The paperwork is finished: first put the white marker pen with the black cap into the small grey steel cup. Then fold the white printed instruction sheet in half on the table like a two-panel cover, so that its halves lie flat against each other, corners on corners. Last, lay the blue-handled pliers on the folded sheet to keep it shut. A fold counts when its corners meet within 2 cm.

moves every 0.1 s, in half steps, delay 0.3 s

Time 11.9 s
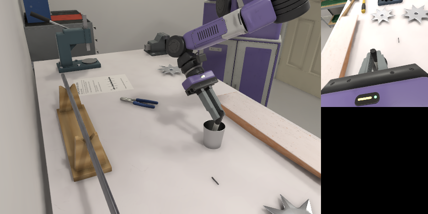C528 R550610434546568443422500437024e588522447

hold
hold
hold
R502494501
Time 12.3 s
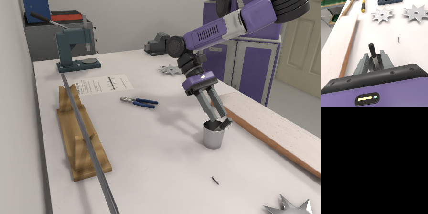C528 R550610434546568443422500437036e588522447

hold
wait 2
R487462516
R473428531500500500494e476442508
R460422542e452440509
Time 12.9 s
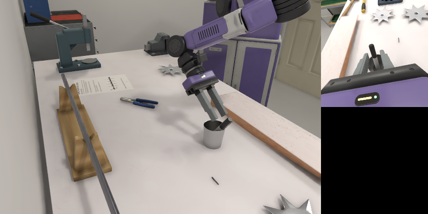C528 R550609434546568443422500437036e589522447

R447434549502504501500e443448511
R427462552507528504500e447458511
R411488557511552506500e459476505
R402498562513564505500e462490503
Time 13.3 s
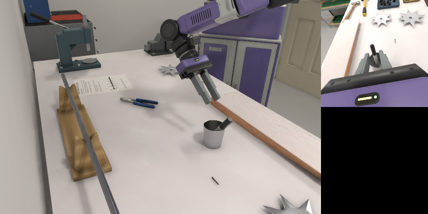C528 R541595442544569442421500439030e580511449

R398502566515566506500e467494503
R396504570516566504500e464502504
R396504574515566501500e466504500
R396506578516566499500e462504503
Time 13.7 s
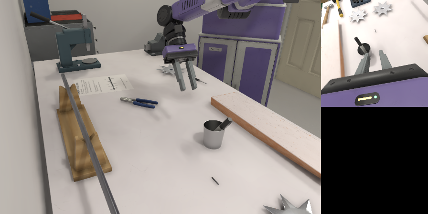C528 R523593454518575436404501473030e573507450

R398506582517566498500e464506504
R400506583516566495500e465510502
R404508585514566494500e462512503
R405510586514566494500e459514505
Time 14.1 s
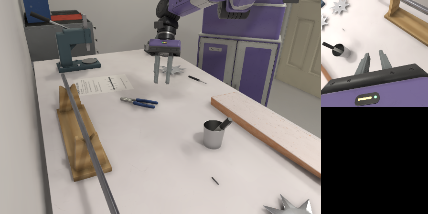C528 R500595471487582444403501524030e564507451

R405510586514566491500e453516507
R408510585512566490500e447518511
R410510586511566488500e441518514
R411512584509566487500e432518521
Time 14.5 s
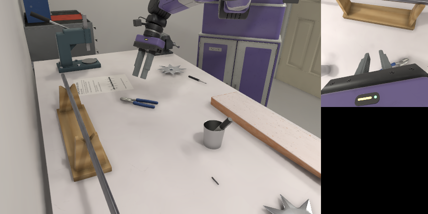C528 R476597492468589468431501572030e551510453

R409512583507566488500
R410514581505566487500
R413514581503566486500
R415516580498566486500e405530556
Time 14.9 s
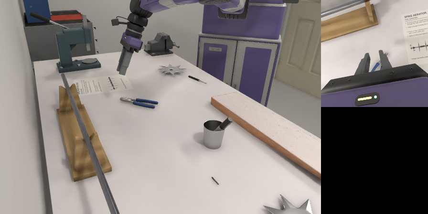C528 R459600509466593488469501595030e540513456

R415516580498566486500e404528567
R417518576497566485500e405534577
R419520573493566487500e405540590
R420522571492568489500e410538602
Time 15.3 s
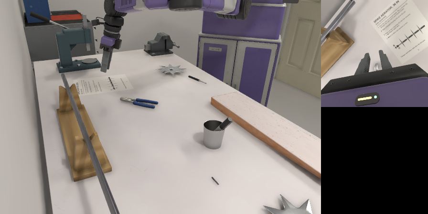C528 R439604527476597504519501598030e520520466

R422522567489568490500e417534615
R426526563489566492500e421536628
R432534557489564492500e437540634
R441544548487554495500
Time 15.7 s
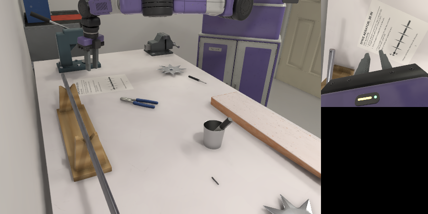C528 R419610545492599508570499572030e495530493

R447550540489544499500
R465540524493530501500
R485516508495512502500
hold
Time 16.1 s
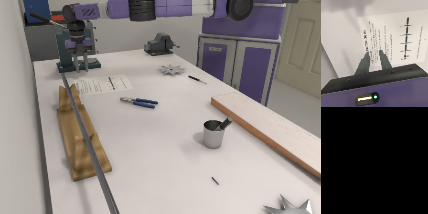C528 R407618556500600503591499540030e485537516

hold
hold
hold
R503496499
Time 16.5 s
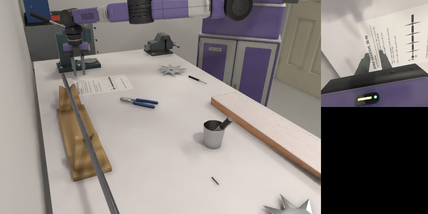C528 R403622558500600500595500532030e483542529

R504496497
hold
hold
R503502499
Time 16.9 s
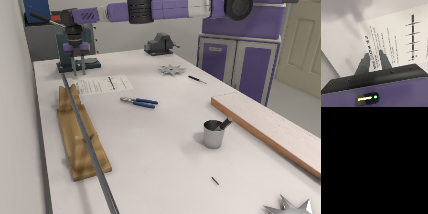C528 R403622558500600500595500532030e483542528

R503522499
R501544498
R501554498
R501554498
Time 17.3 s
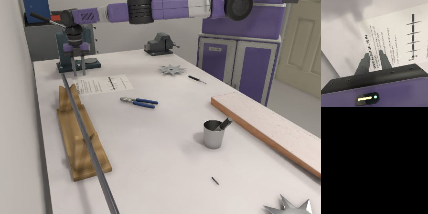C528 R404624557500600500595500532030e483543528

R503542499
R503526499
R501512498
hold
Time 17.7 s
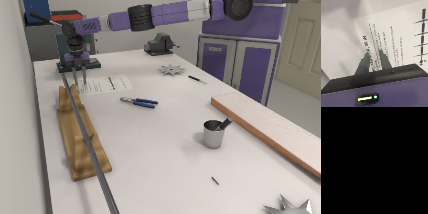C528 R404636557500600500595500532030e483551532

hold
R506502501500500500492e497494496
R510502503500500500490
R512502504500500500490
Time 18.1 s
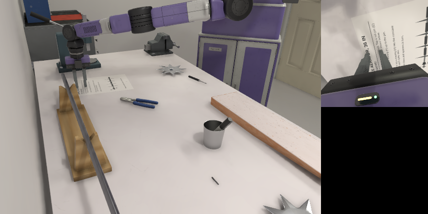C528 R403637557500600500595500532030e483551532

R512502504500500500490
R512502504500500500491
R512502502500500500495
R512502502
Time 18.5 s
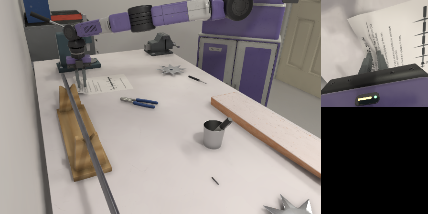C528 R405637558500600500595500532010e483550529

R511502501
R508502502
hold
hold
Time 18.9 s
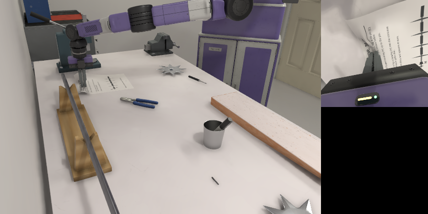C528 R406637558499600500595501532002e484549526

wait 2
R500478500495500513500
R500456500491500527500
R501442498488500532500
R501432498487500538500
R498414499484500548500e518414448
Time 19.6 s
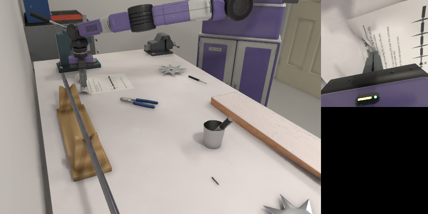C528 R407636558496600498595505532002e484547522

R499404497481500553500e519408465
R500404500480500555500
R500412500482500556500
R500416500482500556500
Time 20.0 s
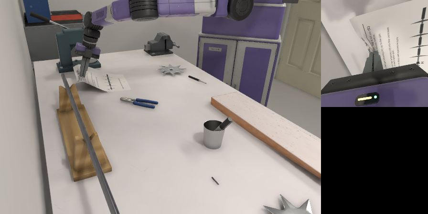C528 R406618558460591486586542529002e488527507

R500418500480500555500
R501420503479500557500e493486521
R501420503481500558500e489494530
R504420502481500558500e487504534
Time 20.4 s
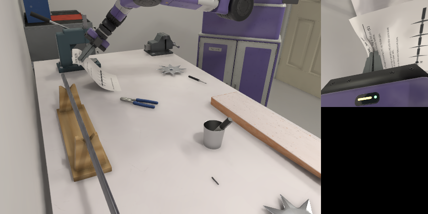C528 R406601557430568476564574522002e490520505

R505422503478500559500e484514539
R507420504478498559500e482518543
R508438502485498546500e486518536
R506470501
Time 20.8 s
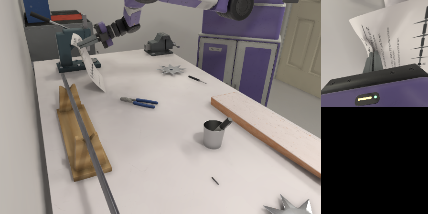C528 R406582558407523470521597507002e488518512

hold
R500496500499498502500
hold
hold
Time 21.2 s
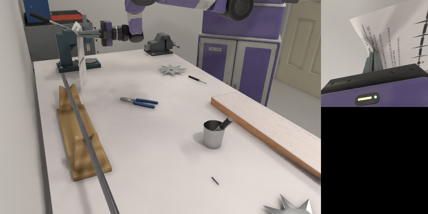C528 R407572558405496469496600499002e486520516

hold
hold
hold
hold
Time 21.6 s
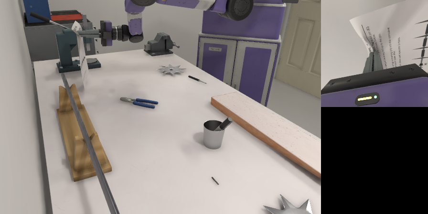C528 R407572558405495468495600499002e486520517

hold
R513524505496500512500
R529550509492500519500e488588505
R544566514499500502500e497600480
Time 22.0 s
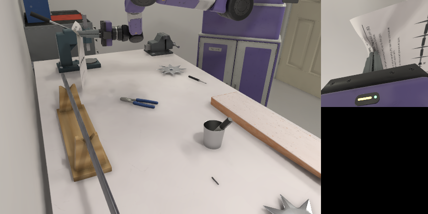C528 R407572558405495468495600499002e486520517

R549568514508500480500e505564473
R543560513514500460500
R532550512517500446500
R525536509520500440500
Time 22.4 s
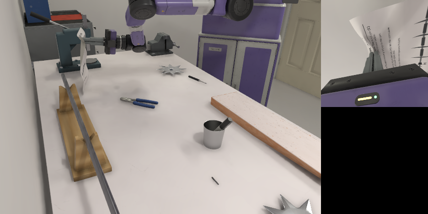C528 R412582560406490468490599497002e485535516

R526534507521500439500
R523532508522500437500
R523532508522500437500
R521534507521500439500
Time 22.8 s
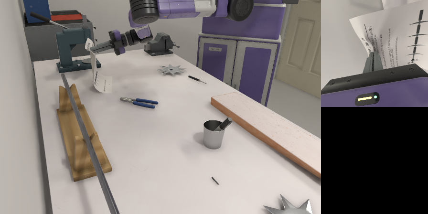C528 R420595563411535469533594511002e489535505

R521536507521502439500
R520538508521502439500
R519538510521502439500
R520544513521506439500e492512516
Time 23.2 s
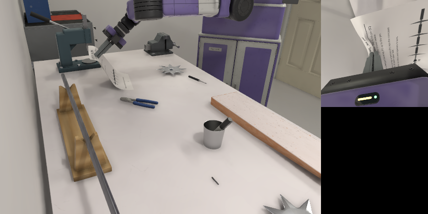C528 R425602564434571477568570522002e491534500

R523552517518510440500
R527560526513518453500
R531566532510522467500
R521540520504514484500
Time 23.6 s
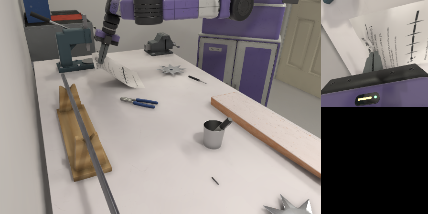C528 R429612566479598493594522528002e490538502

hold
hold
R501496498500500500500
hold
